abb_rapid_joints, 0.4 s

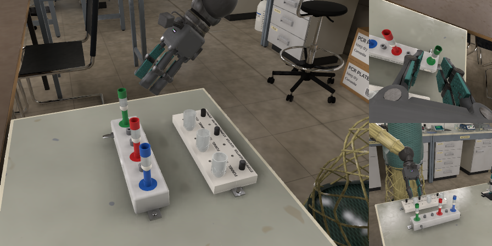R joints 121 19 49 105 61 43 91, 849 43 165, 67 16 -73, 24 -97 1, 40. Torso joints 545. Camera 843 707 497, -9 -82 -57, -99 11 1
MoveAbsJ [121.2,18.6,49.4,105.2,60.9,43.4,91.0], vmax, fine, tool0;
g_MoveTo 40.4;
Set_torso [545.0];

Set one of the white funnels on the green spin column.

MoveAbsJ [119.4,18.6,49.6,114.6,52.3,49.2,102.2], vmax, fine, tool0;
